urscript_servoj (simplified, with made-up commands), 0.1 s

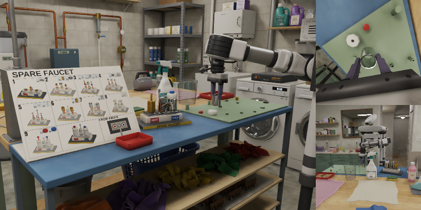R joints -64 102 90 115 79 85 48, 682 47 955, -1 1 -100, 99 -14 -1, 45. Torso joints 650. Base. Camera -339 1082 1208, 82 -54 -21, -55 -84 1
servoj([-1.1106, 1.7799, 1.5780, 1.9986, 1.3804, 1.4878, 0.8356])
rq_move(150)
set_torso([0.650])
set_base([0.000, 0.000, 0.0000])

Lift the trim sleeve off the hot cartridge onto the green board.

servoj([-1.0619, 1.7524, 1.6250, 2.0153, 1.4255, 1.4491, 0.7753])
rq_move(159)
